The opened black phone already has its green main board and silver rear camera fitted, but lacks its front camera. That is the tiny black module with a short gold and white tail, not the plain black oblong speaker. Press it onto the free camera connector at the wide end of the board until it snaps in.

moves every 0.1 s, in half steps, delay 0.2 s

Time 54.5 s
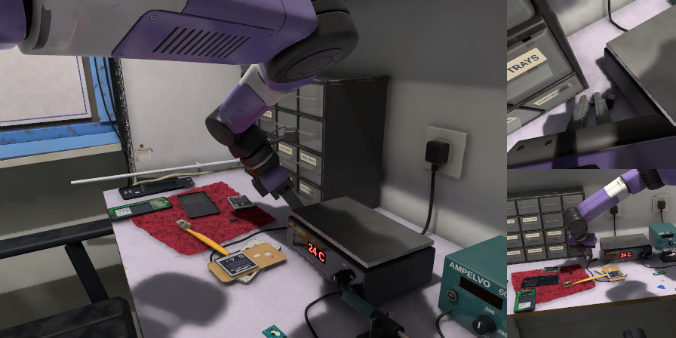C518 R522585433557582507512500401015e507489357

hold
hold
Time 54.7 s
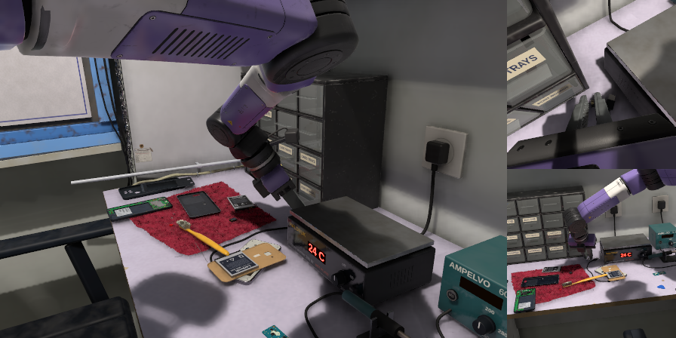C518 R523585433557582507512500401015e507489357

R496500497
R492496497
hold
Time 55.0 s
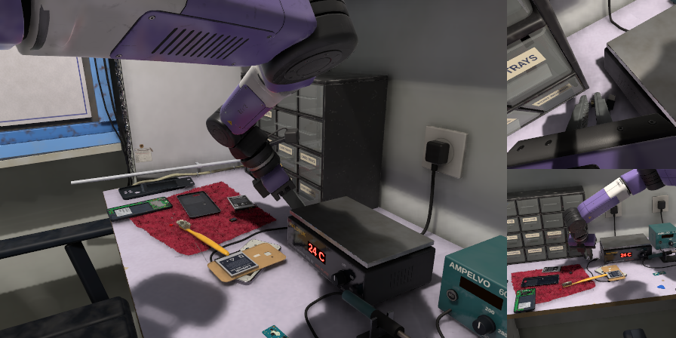C518 R523585433557582507512500401015e507489357

R497498499
hold
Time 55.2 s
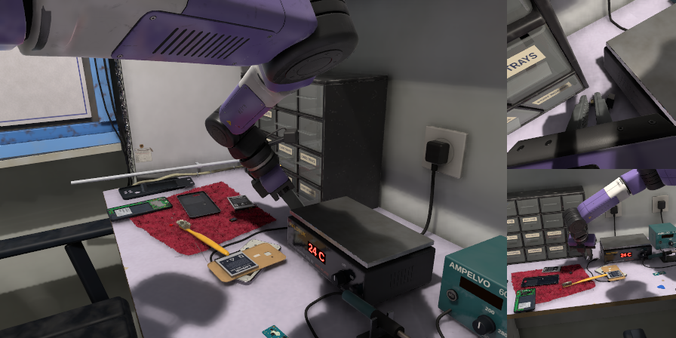C518 R522585433557582507512500401015e507489357

hold
R499498498500500500485
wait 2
